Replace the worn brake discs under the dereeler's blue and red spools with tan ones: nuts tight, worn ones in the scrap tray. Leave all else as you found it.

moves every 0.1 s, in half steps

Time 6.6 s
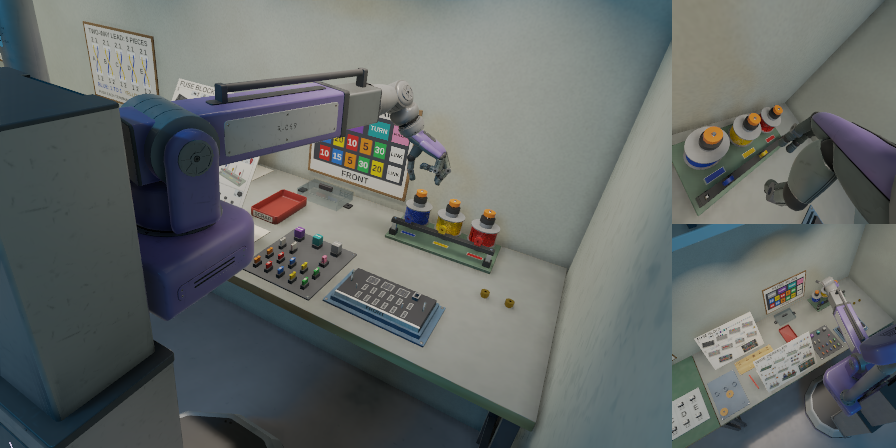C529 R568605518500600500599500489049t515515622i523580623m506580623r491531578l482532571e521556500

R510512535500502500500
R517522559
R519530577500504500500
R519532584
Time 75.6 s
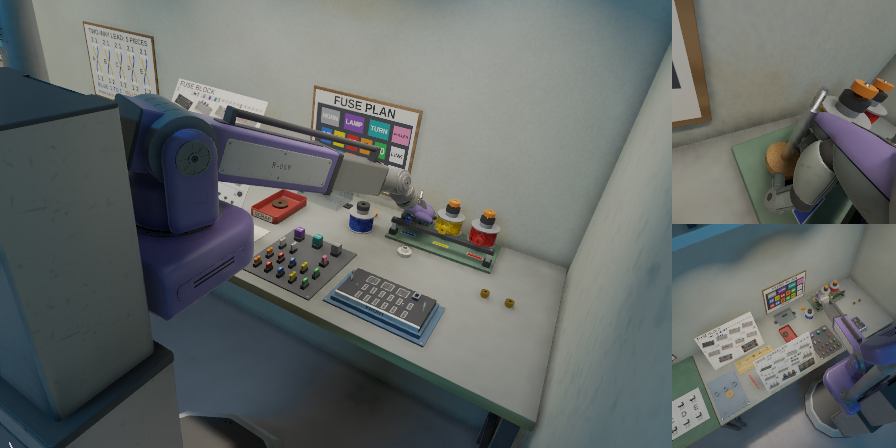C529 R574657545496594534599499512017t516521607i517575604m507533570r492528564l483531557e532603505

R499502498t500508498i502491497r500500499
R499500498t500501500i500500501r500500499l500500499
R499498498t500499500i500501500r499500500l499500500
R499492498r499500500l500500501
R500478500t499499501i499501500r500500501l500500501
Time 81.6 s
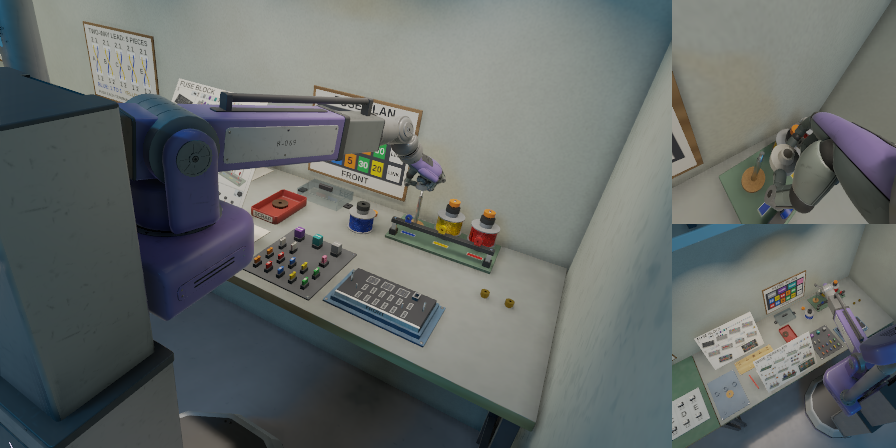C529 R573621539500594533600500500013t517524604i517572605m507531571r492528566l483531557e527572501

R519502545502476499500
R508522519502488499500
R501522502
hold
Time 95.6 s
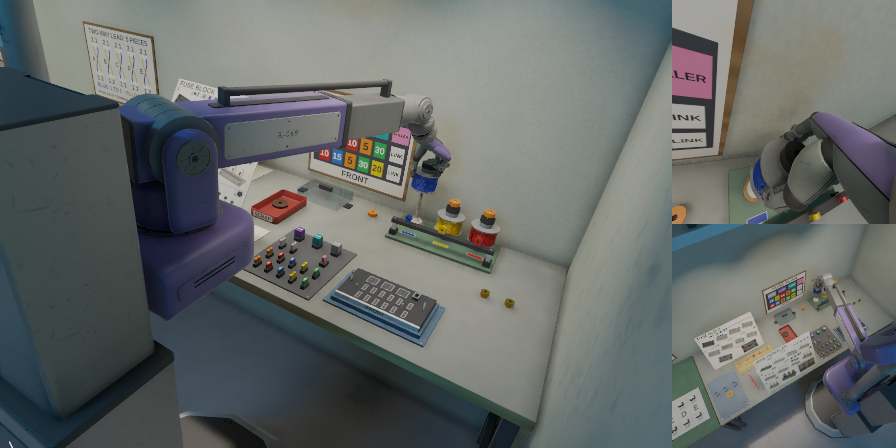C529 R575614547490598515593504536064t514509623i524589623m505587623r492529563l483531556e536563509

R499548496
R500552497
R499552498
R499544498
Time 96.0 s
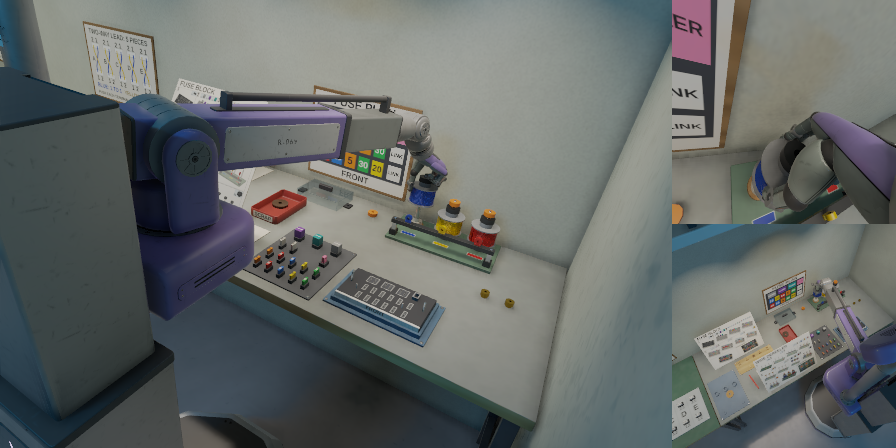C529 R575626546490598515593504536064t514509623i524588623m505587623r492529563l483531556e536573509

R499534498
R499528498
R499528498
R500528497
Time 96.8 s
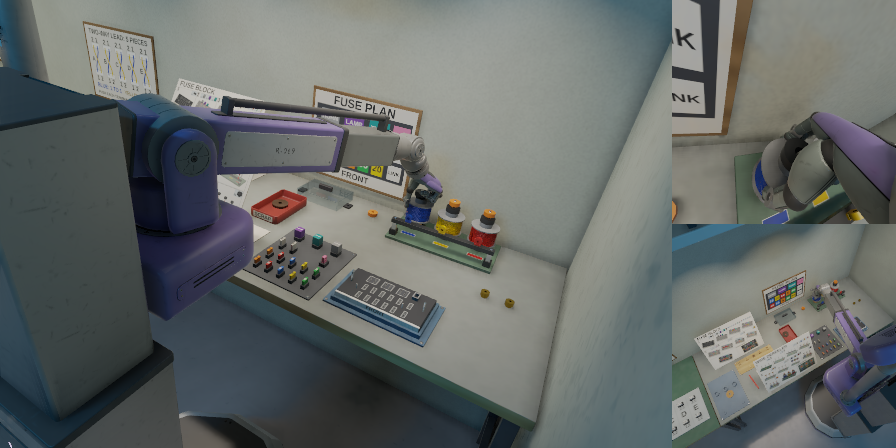C529 R575638546491598516593503536064t514509623i524588623m505587623r492529563l483531556e536584509

R500518497t505548483i498481500m500472493
hold
hold
R500504500
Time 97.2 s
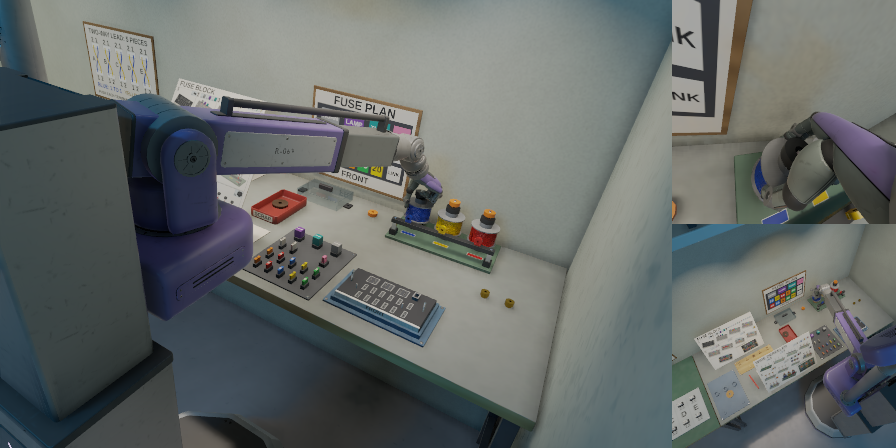C529 R575638546491598516593503536063t516509623i524588623m505588623r492529563l483531556e536584509

R500492500
R500490500504500502500
R500490500510500500500
R500492497508500501500
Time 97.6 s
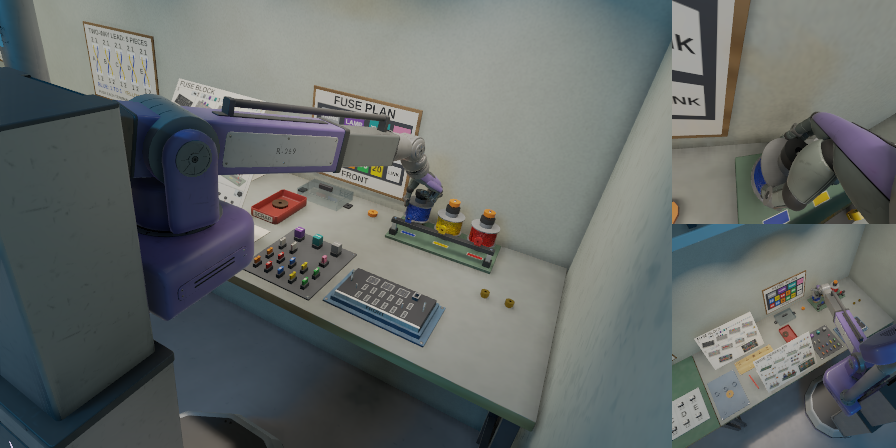C529 R575637547491598518593502536063t516509623i524588623m505588623r492529563l483531556e536584507

hold
hold
hold
hold
R500502497
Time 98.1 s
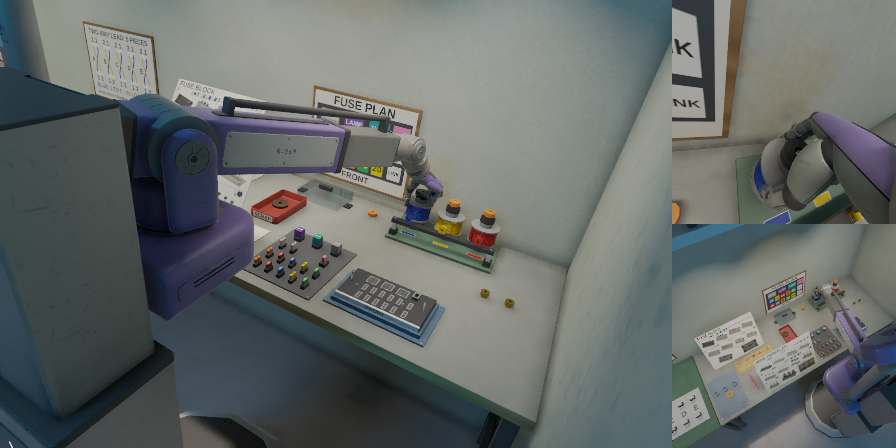C529 R575637547490598520593502536063t516509623i524588623m505588623r492529563l483531556e536584507

R500508497
R500514497
R500514497
R499508498
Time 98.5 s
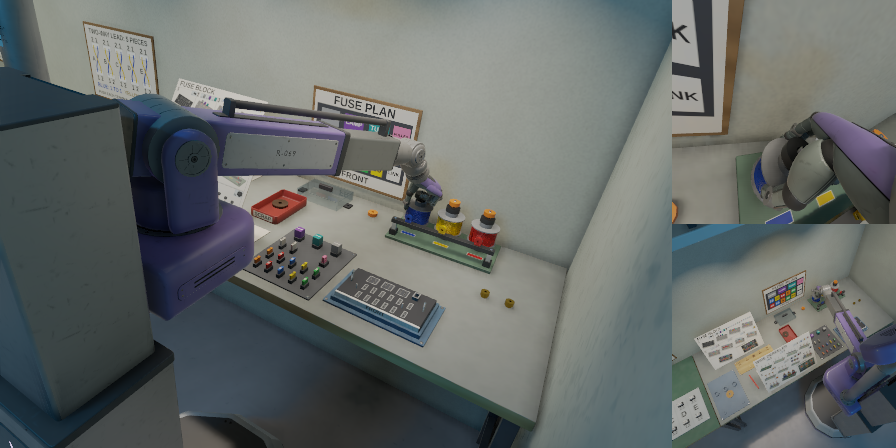C529 R575640546490598520593503536063t516509623i524588623m505588623r492529563l483531556e537586507

hold
hold
hold
R499502498t501526495i499490501m501485498
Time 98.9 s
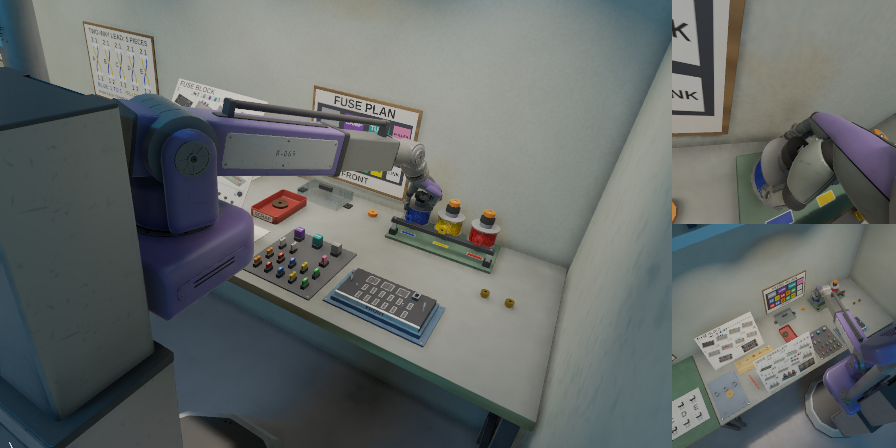C529 R575640546490598520593502536063t516510623i524588623m505588623r492529563l483531556e537586507

Rt500499500i500499500m500500501r500500499l500500499
Ri500501500m500501500r500500499l500500499
Rr499500500l500500501
Rt500501500m500500499r500500501l500500501
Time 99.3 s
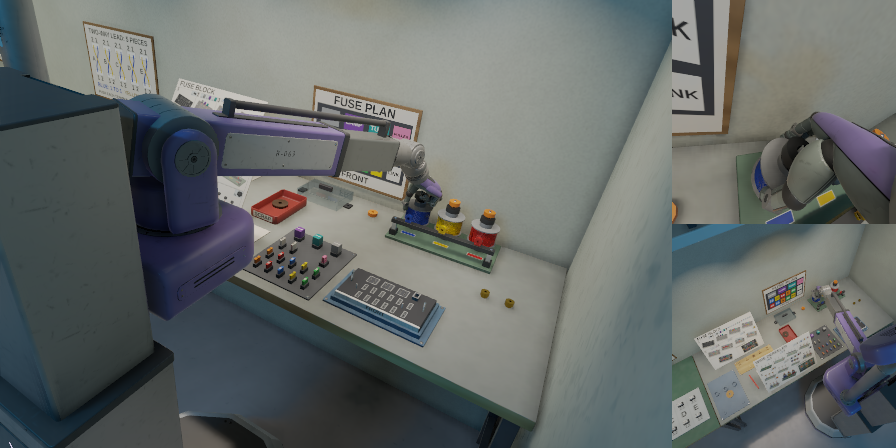C529 R575641546490598520593502536069t516506623i525591623m505590623r492529563l482531556e537587507

Rt500501500i499500500m500501500
Rt500497500i499503499m500505500
Rt499491499i499507498m500508500r499501507l500500505
Rt499488499i499511497m501510500r499501506l500500509
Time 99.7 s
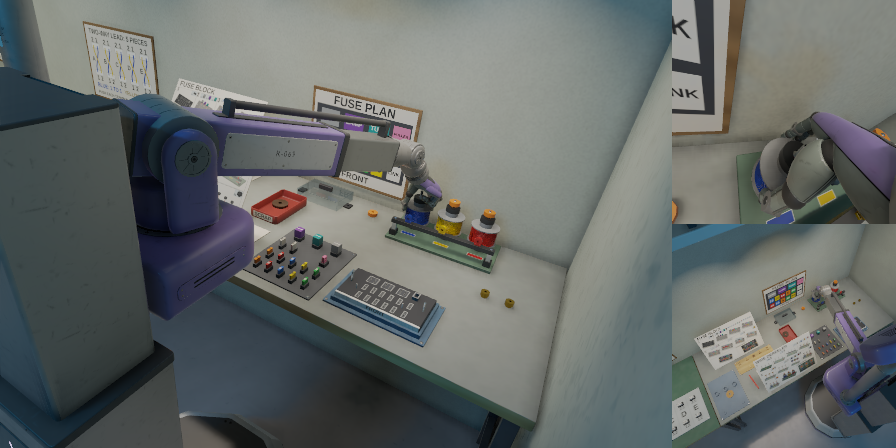C529 R575641546490598520593502536076t516503623i524594622m505594623r492529565l482531557e537587507

Rt499488499i500509497m501510500r499502511l500501510
Rt499494500i500504499m501506500r500502508l500501505
Rt500499500m501502500r500501507
R499490498t500501500i500498501m500499500r500501504l500501505
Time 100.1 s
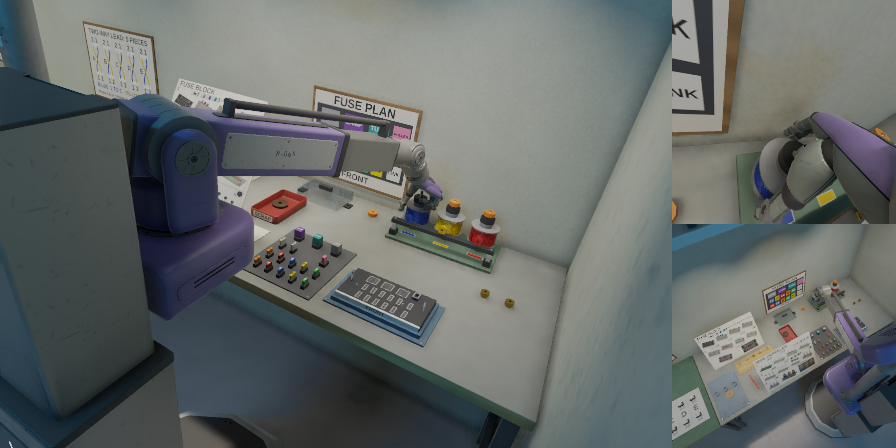C529 R575641546490598520593503536093t515492622i524602619m506603623r492531575l482532566e537587507

R499476498m500499500
R499466498r499501502
R500464497r499500500
R500472497r500500499
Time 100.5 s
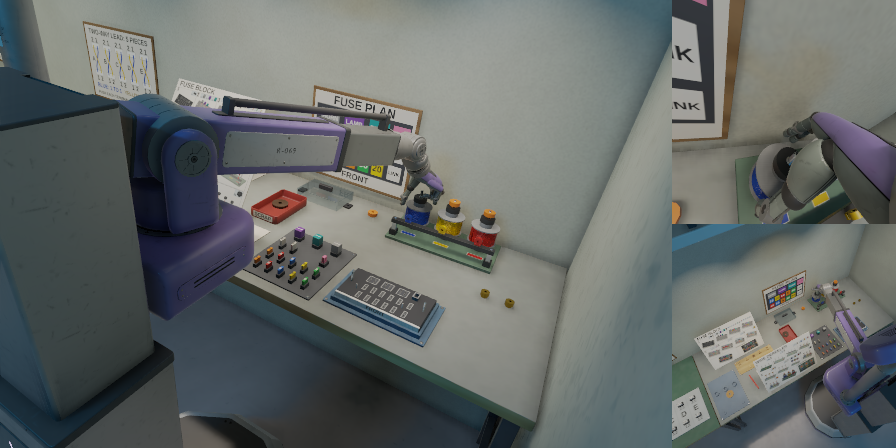C529 R575635546490598520593503536092t515494622i523600620m506602623r491532579l482533570e537582507

hold
R500496500
hold
hold
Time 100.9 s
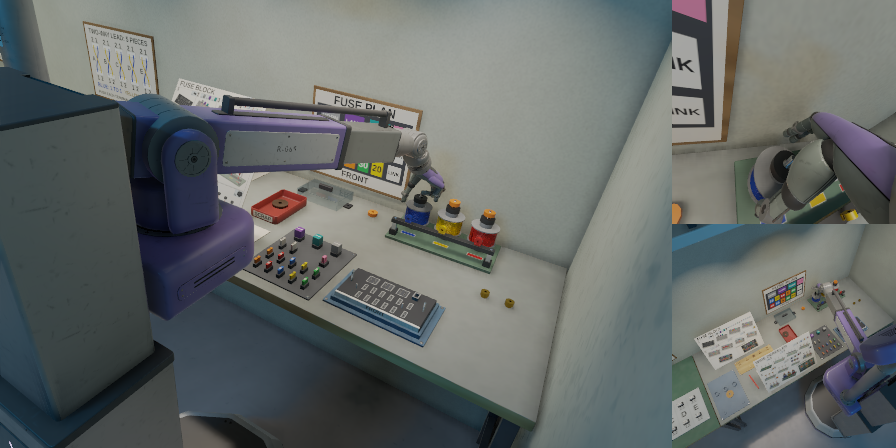C529 R575633546490598520593503536092t515494622i523600620m506602623r491532579l482533570e537580507

R499478498t500504500i500497501m500497500
R499454498t500507500i500494502m500493500
R499430498t500510500i500491502m500490500
R493418497500496500500t500511500i500490502m500489500
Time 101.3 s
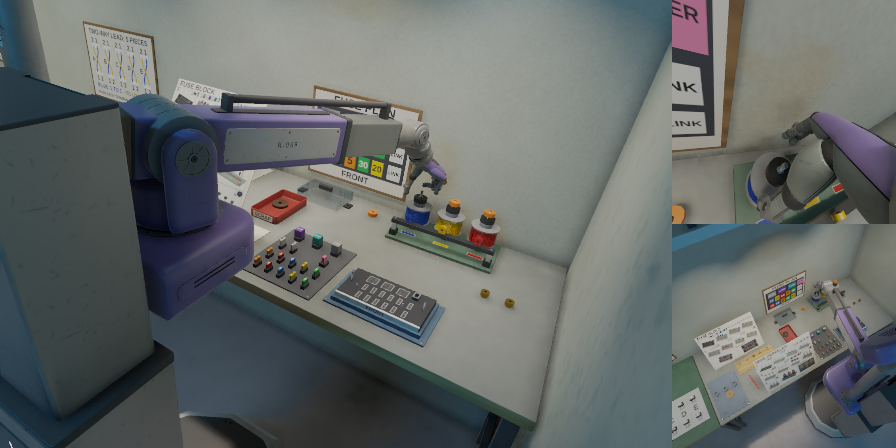C529 R575625546490598520593502536080t515500622i523595622m506596623r491532579l482533570e536573506

R468434493497480495500t500512500i500489501m500489500
R439468486494460492500t500510500i500491501m500489500
R418524487493444490500t500507500i500494500m500495500
R409568495492434489500t500505500i500495500m500495500
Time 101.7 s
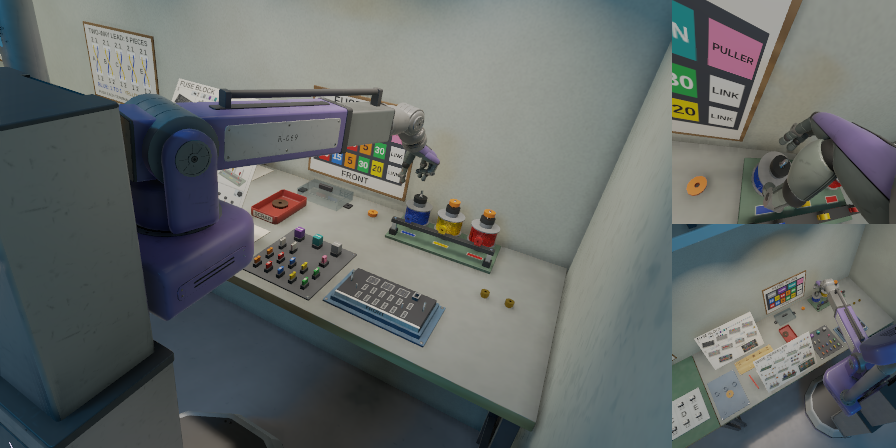C529 R564619544491599513581500558056t515512622i523583623m506583623r491532578l482533570e529568502

R414590521491430487500t500499500i500497500
R427592546491432487500t501515498i499489500m500488498r500499496l501499498
R443586562492438489500t499497500i500499500m500499500r500500499l500500501
R457574564494446492500t499499500l500500501
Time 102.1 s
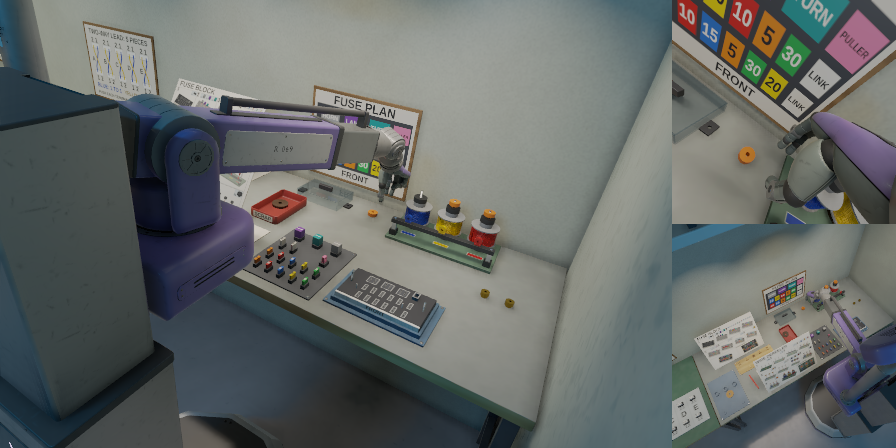C529 R548637552497600503544498590040t516521621i523575623m506576622r491531577l482532569e523583506

R469554551497460495500r500500501
R480536534498474497500t500499500
R490518517499488498500
R498504504500496500500
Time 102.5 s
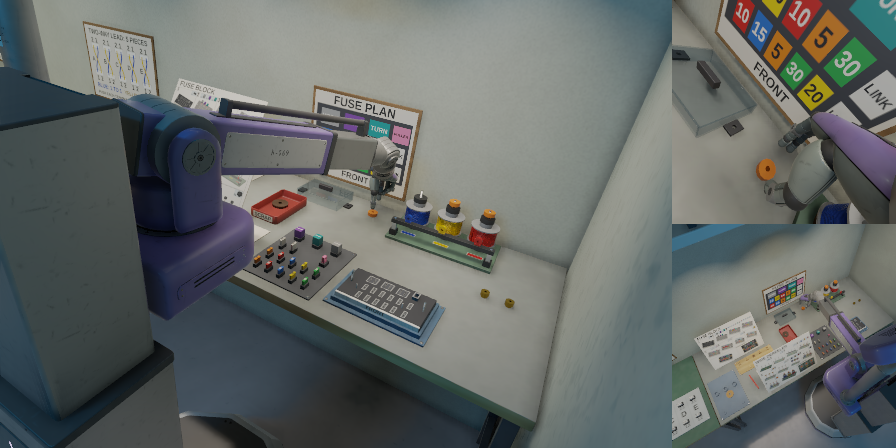C529 R544646560500600500524500597050t515515622i523580623m506580623r491532578l482532570e524590514

hold
hold
hold
R499514498
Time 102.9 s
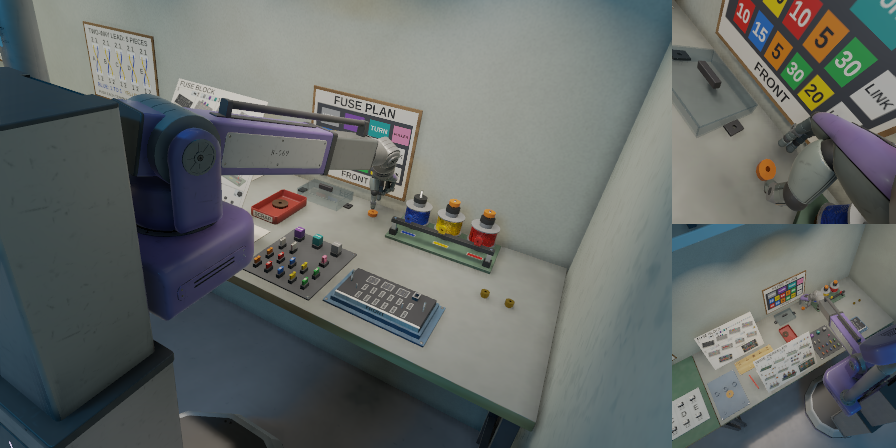C529 R544646560500600500524500597050t515515622i523580623m506580623r491532578l482532570e524590514

R499528498
R499536498
R500536497
R500530497
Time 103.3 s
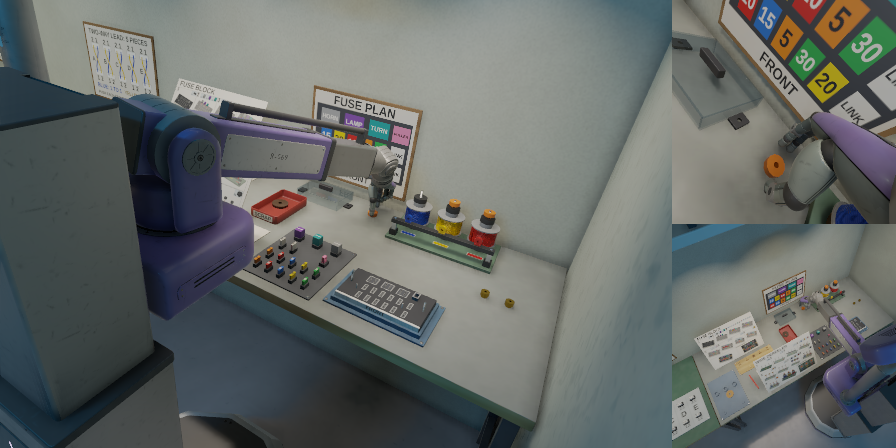C529 R543653560500600500524500597050t515515622i523580623m506580623r491532578l482532570e524596514

R499520498
R499508498
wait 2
Rt500502500i500498500m500498500
Rt500505500i500495500m500495500
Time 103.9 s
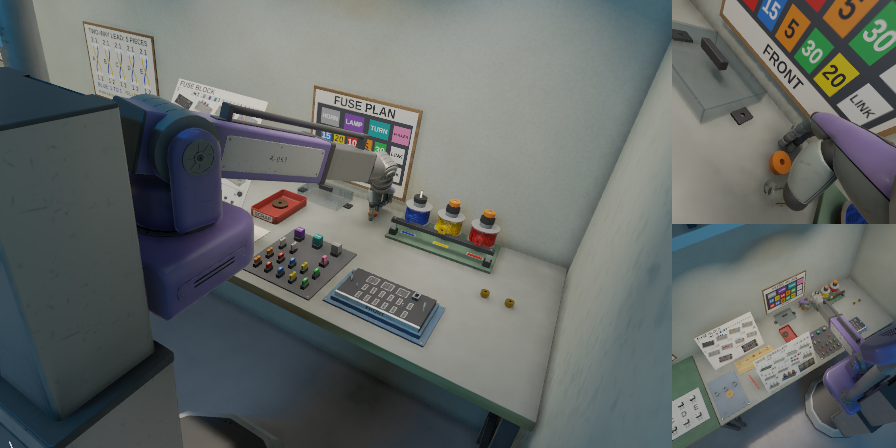C529 R543656560500600500524500597049t515515622i523579623m506580623r491532578l482532570e524599514

Rm500495500
Ri500495500m500495500
Ri500495500m500495500
Ri500495500m500495500
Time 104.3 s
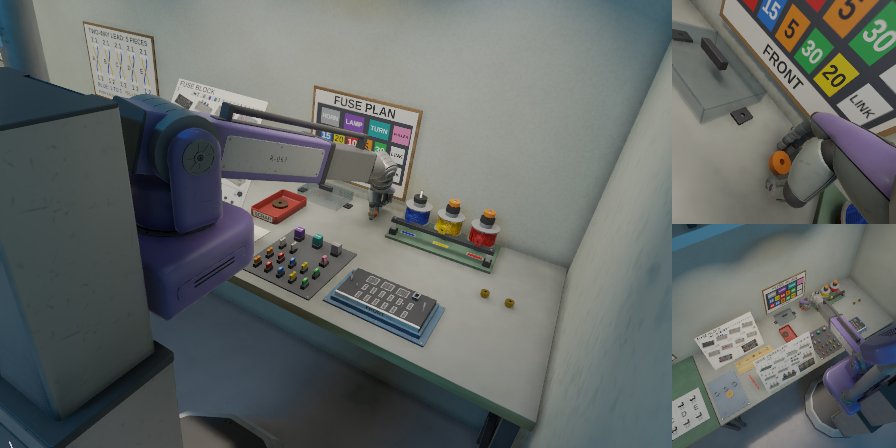C529 R543656560500600500524500597038t515520622i523573623m506574623r491532578l482532570e524599514

Rt500503500i500495500m500495500
Rt500504500i500495500m500495500
Rt500505500i500495500m500495500
Rt500505500i500495500m500495500
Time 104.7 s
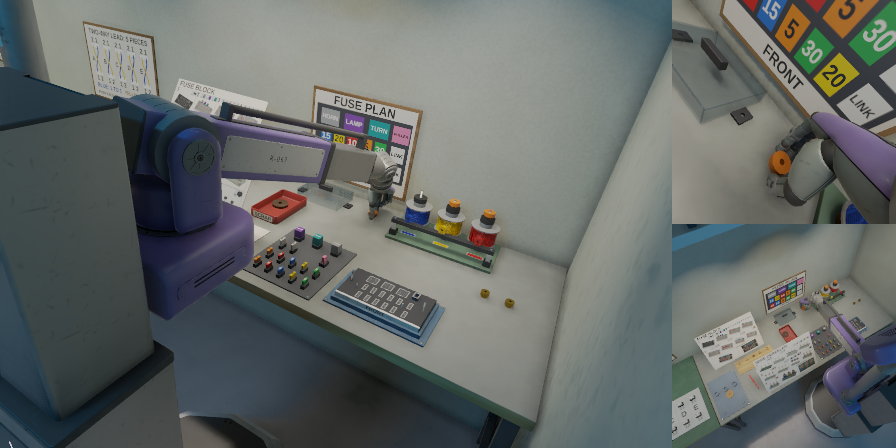C529 R543656560500600500524500597029t515523622i523567623m506567623r491532578l482532570e524599514

Rt500505500i500494500m500495500
Rt500501500i500498500m500499500
Rt500508498i500496499m500497498r500499498l501500499
Rt501515495i499493498m500494497r500499496l501499497
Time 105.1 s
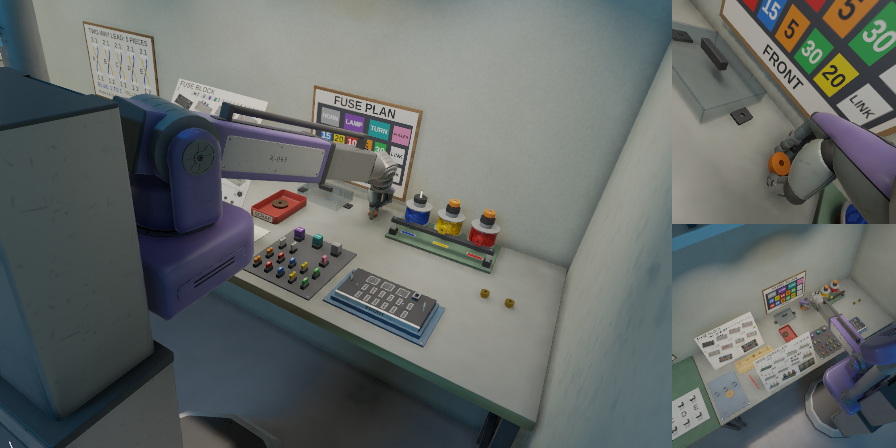C529 R543656560500600500524500597026t515524623i524565623m506565623r491532578l482532570e524599514

R499496498t502520493i499490497m500491496l502499496
R500480500t502518494r500499496l502499496
R502460499t502518495i498489498m500491497r500499496l502500496
R507434495500504500500r500499496l501500496
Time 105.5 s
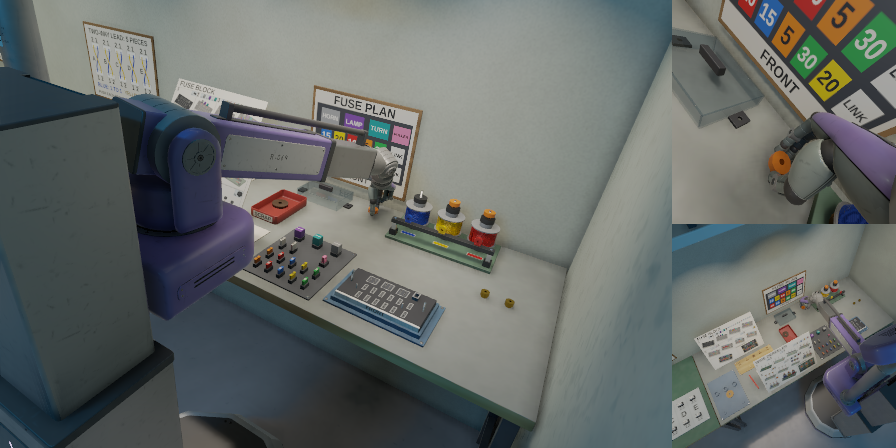C529 R544652560500600500524500597023t515526622i524565623m506565623r492530574l483531565e524595514

R516416489500510500500r500499496l501499496
R538404478500522500500r500499496l501499496
R562404469500536500500t502519494r500499496l501500496
R582418460500550500500r500499496
